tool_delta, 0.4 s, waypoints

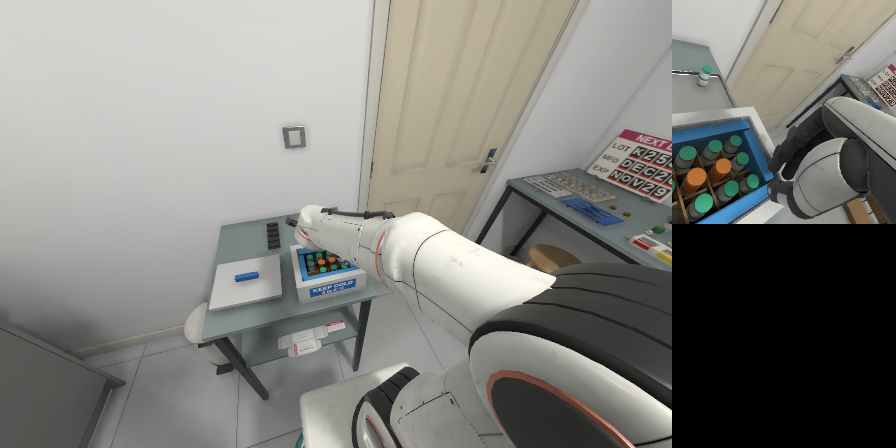R 41 564 487, 6 100 4, 61 -7 79, 8, tips 21 51 176, 34 78 178, 9 81 178, -14 57 94, -30 56 85. Base. Camera 710, 0 65 76, 100 0 0

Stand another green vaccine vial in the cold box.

R499501488503492468492t500507500i500494500m500493500r500500500l500500500 B500500500
